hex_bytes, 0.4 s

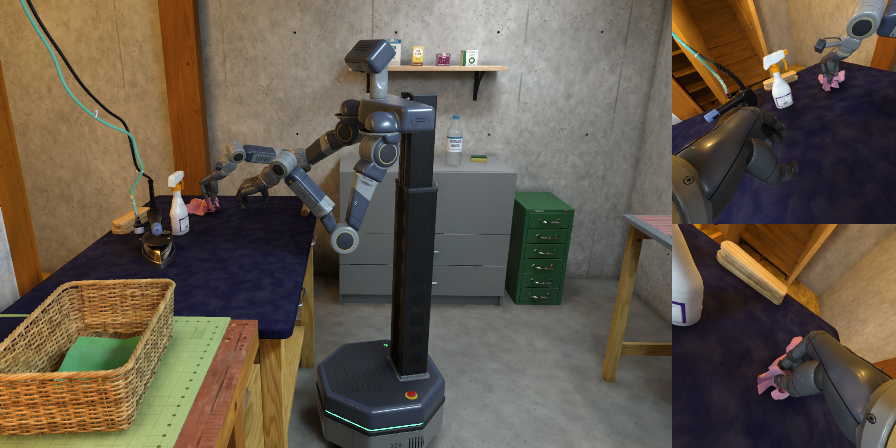R -510 586 2040, -3 100 1, -98 -3 22, 0, tips 14 38 125, 22 50 126, 3 50 125, -13 46 122, -28 49 109. L -278 500 1720, -5 89 45, 96 16 -21, 40, tips 15 -19 124, 21 -75 125, 4 -75 125, -13 -75 122, -27 -77 110. Base. Camera 1511, 0 32 95, 100 0 0

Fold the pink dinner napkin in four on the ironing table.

7EF7B36CC7CA7F37EBFFF800800800800800800800800800800800800800800800800800800800800800944800800800800800800800800800800800800800800800800800800
